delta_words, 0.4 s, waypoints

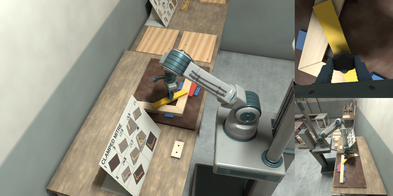R 67 1253 1171, 1 100 0, -26 0 97, 40. Base. Camera 1346, -4 74 68, 100 5 0

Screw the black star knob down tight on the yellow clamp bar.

R right 1 away 2 cw 51 close 10 B500500500
